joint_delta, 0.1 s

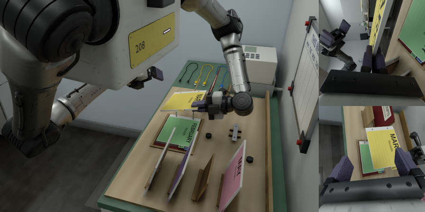R joints -34 -3 -89 105 -39 -47 150, -92 275 285, 20 81 -55, 88 10 47, 94. L joints 18 62 -78 105 105 -98 -49, 83 319 188, -96 -18 -21, 23 -10 -97, 6. Torso joints 617. Base. Camera 364 -507 721, -40 75 -52, 89 46 -2

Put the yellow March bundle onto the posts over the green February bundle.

R500500500500501501500500 L486417480380503466464494 B500500500
